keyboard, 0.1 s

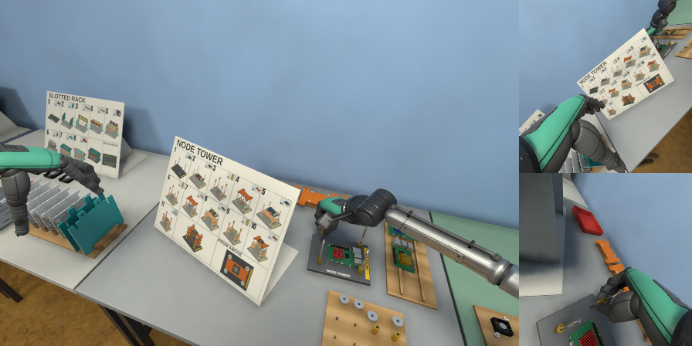R 181 539 466, -2 100 7, -33 -7 94, 2, tips 15 39 125, 24 56 125, 6 56 125, -11 42 58, -22 41 52. L -339 296 307, 0 100 0, -55 0 -84, 96, tips 15 12 123, 21 -106 124, 4 -106 125, -13 -107 122, -28 -104 102. Base. Head 5 34. Camera 611, 0 59 80, 100 0 0

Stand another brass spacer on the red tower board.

R> f9 x2
